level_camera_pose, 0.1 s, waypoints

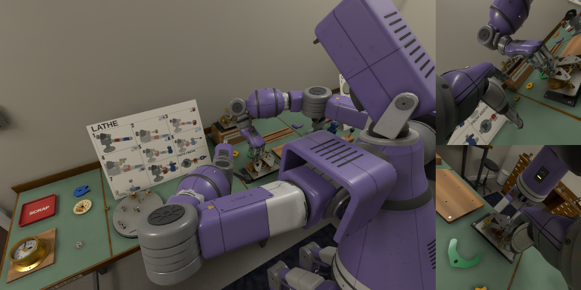R 159 637 652, 0 100 0, 66 0 -75, 10, tips 15 34 124, 24 59 126, 6 60 125, -10 40 65. L 32 593 572, -2 89 46, -10 45 -89, 96, tips 15 12 123, 24 -105 124, 6 -106 125, -10 -40 66. Base. Camera 713, 0 67 74, 100 0 0
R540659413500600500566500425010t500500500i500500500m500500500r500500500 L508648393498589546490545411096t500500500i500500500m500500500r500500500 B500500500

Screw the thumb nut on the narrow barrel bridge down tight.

R540659413500600500513500401000t502515495i498491496m500492496r500500496 L508648393497589546491545411096i499500500m499500500
